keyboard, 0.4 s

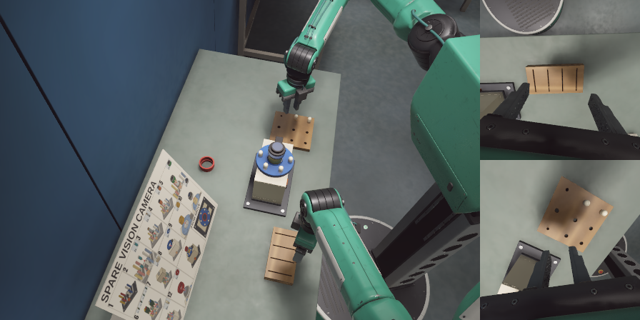R 202 944 839, 0 100 -1, 91 0 42, 28. L 199 938 371, -1 100 0, -42 0 -91, 90. Base. Camera 1115, 3 83 55, 100 -3 0

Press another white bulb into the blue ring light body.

R> d31 f58 w55 e16
